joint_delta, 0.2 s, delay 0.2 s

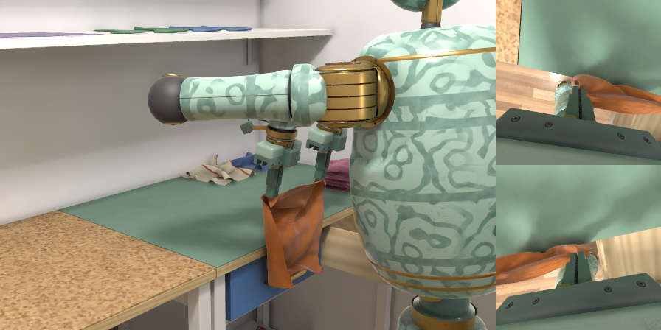R joints 96 27 -98 119 104 -98 114, 412 -61 926, 17 4 -98, 19 -98 -1, 2. L joints 94 39 -98 133 105 -106 140, 372 135 925, 16 3 -99, 19 -98 0, 2. Torso joints 306. Base. Camera -603 995 1312, 75 -61 -24, -63 -78 0

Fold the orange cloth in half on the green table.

R463479504408459521426502 L458511509427444526406498 B500500500
